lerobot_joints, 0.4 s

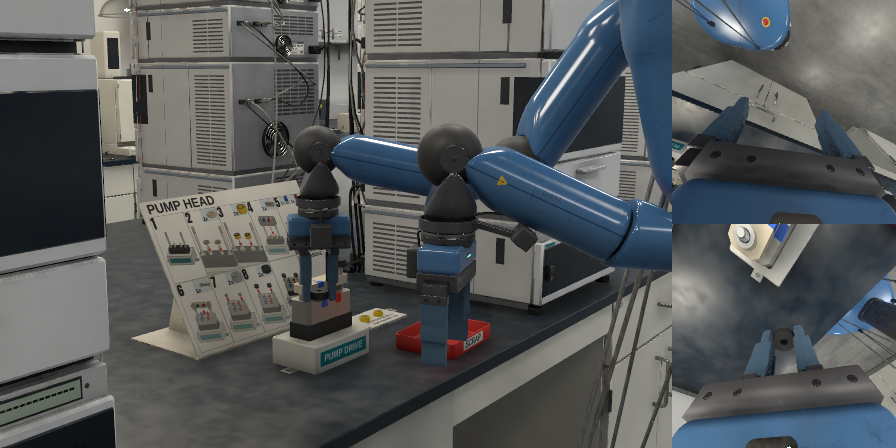R joints -29 27 75 0 -102 -90, 532 37 158, 0 0 -100, -88 -48 0, 29. L joints 21 -23 138 0 -115 -21, 264 288 182, 0 0 -100, 0 100 0, 94. Torso joints 791. Base. Camera 17 1274 506, 36 -92 -18, -93 -37 0
{"right_j1.pos": -29.1, "right_j2.pos": 27.4, "right_j3.pos": 74.8, "right_j4.pos": 0.0, "right_j5.pos": -102.3, "right_j6.pos": -89.7, "right_grip.pos": 31, "left_j1.pos": 21.3, "left_j2.pos": -22.9, "left_j3.pos": 137.6, "left_j4.pos": 0.1, "left_j5.pos": -114.5, "left_j6.pos": -21.3, "left_grip.pos": 100, "t1.pos": 790.6, "forward.pos": 0.0, "left.pos": 0.0, "turn_left.pos": 0.0}

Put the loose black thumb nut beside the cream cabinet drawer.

{"right_j1.pos": -35.0, "right_j2.pos": 26.6, "right_j3.pos": 63.0, "right_j4.pos": -0.2, "right_j5.pos": -89.5, "right_j6.pos": -40.7, "right_grip.pos": 0, "left_j1.pos": 21.4, "left_j2.pos": -22.9, "left_j3.pos": 137.6, "left_j4.pos": 0.1, "left_j5.pos": -114.5, "left_j6.pos": -21.3, "left_grip.pos": 100, "t1.pos": 790.7, "forward.pos": 0.0, "left.pos": -0.1, "turn_left.pos": 0.0}
